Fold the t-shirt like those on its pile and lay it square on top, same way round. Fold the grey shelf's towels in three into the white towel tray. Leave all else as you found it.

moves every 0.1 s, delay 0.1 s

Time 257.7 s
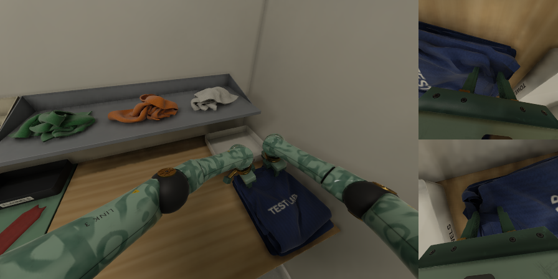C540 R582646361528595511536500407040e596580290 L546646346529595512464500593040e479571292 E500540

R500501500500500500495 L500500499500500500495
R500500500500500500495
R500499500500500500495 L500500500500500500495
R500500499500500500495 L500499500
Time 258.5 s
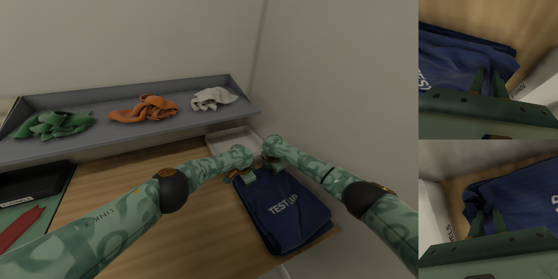C540 R582646361528595511537500407018e596581290 L546646346529595511464500593015e480571292 E500540

R500499500500500500495 L501499499500500500495
hold
R500500500500500500496 L500499500500500500497
hold
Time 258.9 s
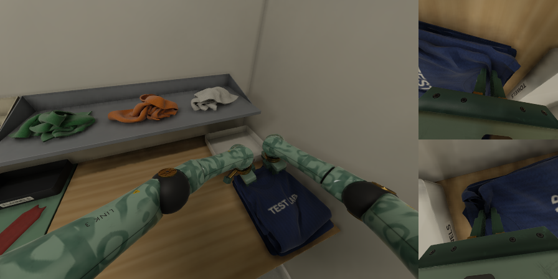C540 R582646361528595511536500407011e596581290 L546646346529595511464500593006e480571292 E500540

R500500499500500500497 L500500500500500500497
hold
R500500500500500500497
R500500500
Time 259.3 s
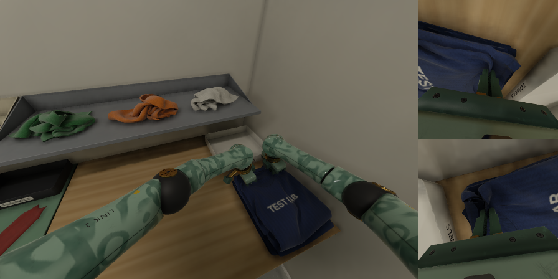C540 R582646361528595511536500407005e596581290 L546646346529595511464500593003e480571292 E500540

hold
L499500499500500500504
hold
R500499500 L499499500
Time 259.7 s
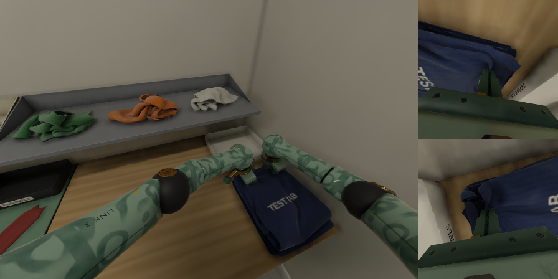C540 R582646361528595511536500407005e595581291 L546646346529595511464500593003e480571292 E500540

R500497501 L499497502
R500494502501500499500 L499494503
R499492503501500499504 L499493503
R499491503 L498492504
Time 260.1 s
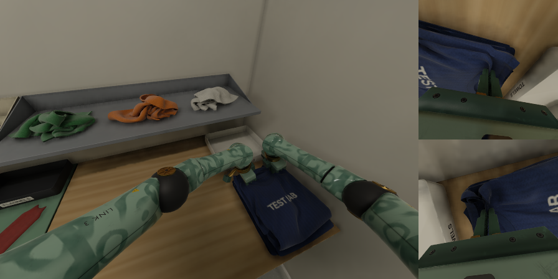C540 R582645362529595511536500407005e596580291 L545645346529595511464500593003e479571292 E500540

R498491503 L498492504
R498492502 L498493503
R499494502500501500500 L499495502
R500496501 L499496501
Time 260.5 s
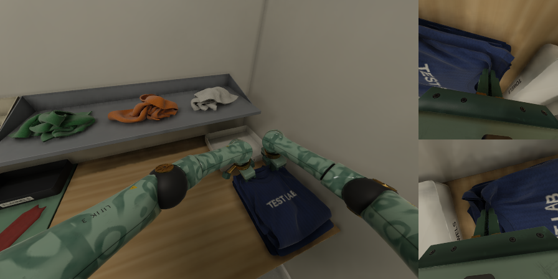C540 R581641363529595512536500407004e595579292 L545642348529595511464500593003e479569293 E500540

R500498500500500500500
hold
hold
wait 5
R499500503501500498500 L498500503502499499500
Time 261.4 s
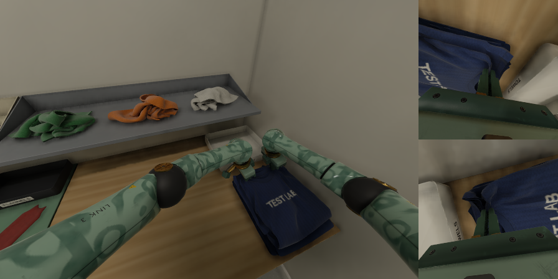C540 R581641363529595511536500407004e595579292 L544641348529595511464500593003e478569294 E500540

R498500506501500497500 L496501506504499497500
R497501507501500496500 L495503507505500495500
R496503507502500496500 L496504507505500495500
R497506506502500496500 L497506506505499495500
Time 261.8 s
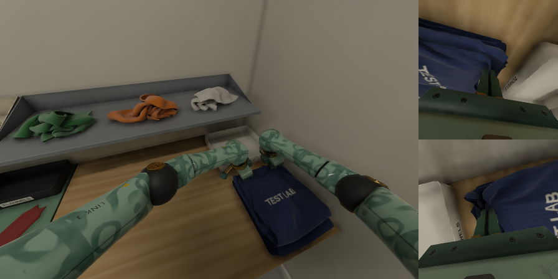C540 R580641366533594512536500407004e592578293 L543642351534593517463496593003e473571296 E500540

R499508505502499496500 L498507504505499496500
R499507503502499497500 L498506503504500497500
R499506501501500498500 L498504502503500498500
L500503500
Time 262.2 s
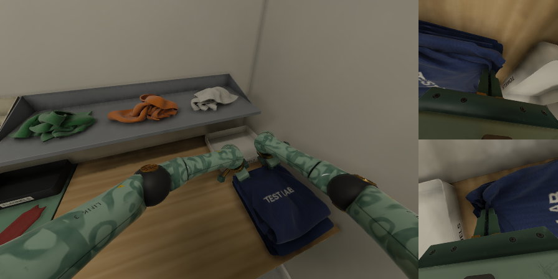C540 R580644368538591515536500407004e588579295 L542645353538589523462493592003e468574297 E500540

hold
R500500500
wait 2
R500500500500500500518 L500499500500500500519
hold
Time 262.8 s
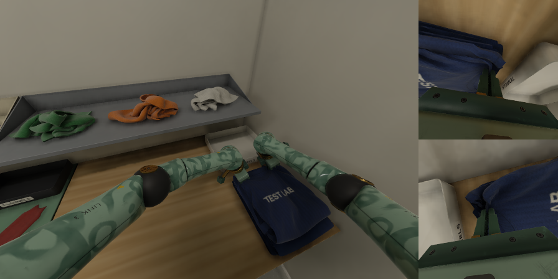C540 R580645368538591515536500407004e587580295 L542646353539589524462492592003e467574297 E500540

hold
hold
hold
hold
